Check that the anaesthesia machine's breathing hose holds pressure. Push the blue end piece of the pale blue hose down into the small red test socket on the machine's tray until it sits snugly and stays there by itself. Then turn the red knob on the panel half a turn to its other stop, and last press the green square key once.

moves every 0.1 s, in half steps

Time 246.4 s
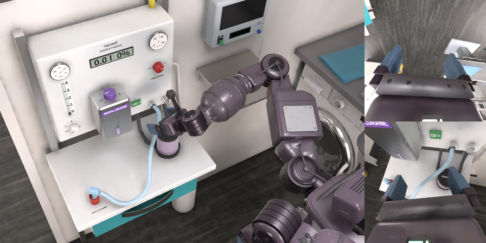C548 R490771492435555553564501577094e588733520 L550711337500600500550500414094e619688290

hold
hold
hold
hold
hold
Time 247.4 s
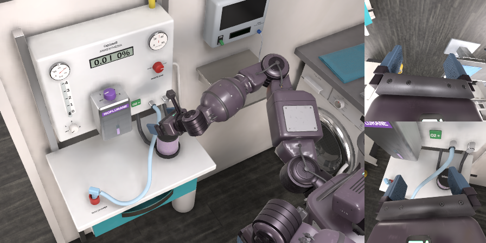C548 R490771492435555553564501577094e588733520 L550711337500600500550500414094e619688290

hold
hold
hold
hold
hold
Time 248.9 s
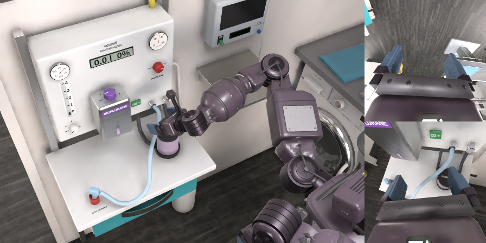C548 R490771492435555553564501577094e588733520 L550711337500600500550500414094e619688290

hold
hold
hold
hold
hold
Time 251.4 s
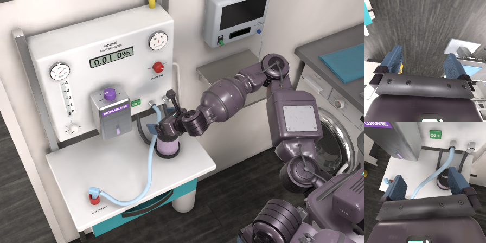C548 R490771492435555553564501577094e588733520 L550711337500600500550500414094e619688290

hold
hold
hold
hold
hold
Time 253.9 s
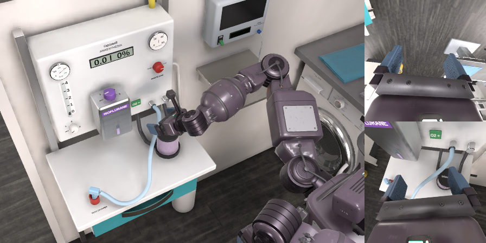C548 R490771492435555553564501577094e588733520 L550711337500600500550500414094e619688290

hold
hold
hold
hold
hold
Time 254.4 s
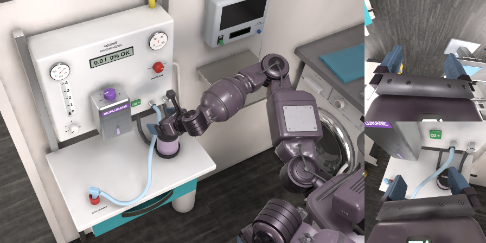C548 R490771492435555553564501577094e588733520 L550711337500600500550500414094e619688290

hold
hold
hold
hold
hold
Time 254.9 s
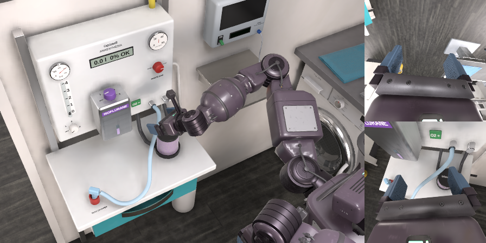C548 R490771492435555553564501577094e588733520 L550711337500600500550500414094e619688290

hold
hold
hold
hold
hold
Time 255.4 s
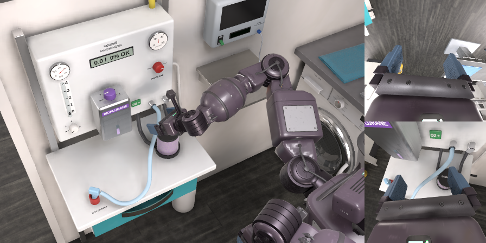C548 R490771492435555553564501577094e588733520 L550711337500600500550500414094e619688290

hold
hold
hold
hold
hold
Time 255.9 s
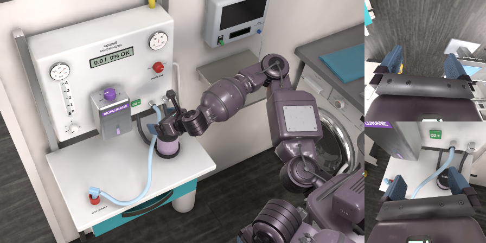C548 R490771492435555553564501577094e588733520 L550711337500600500550500414094e619688290

done
